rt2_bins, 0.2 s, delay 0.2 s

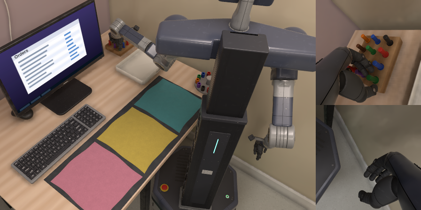R 62 -290 504, -30 0 -95, 95 0 -30, 30, tips 15 24 125, 21 69 125, 4 69 125, -12 70 122, -28 72 109. L 511 545 776, -1 0 -100, -93 -36 1, 25, tips 15 -27 125, 24 -67 125, 6 -67 125, -10 -40 66, -21 -39 60. Base. Camera -862 182 1843, 66 6 -74, 13 -99 4

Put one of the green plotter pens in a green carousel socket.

0 128 128 128 128 128 128 177 128 128 128 128 128 128 128 128 128 128 128 128 128 128 128 128 128 128 128 128 128 217 128 127 128 128 129 128 128 129 128 128 128 128 128 128 128 128 128 128
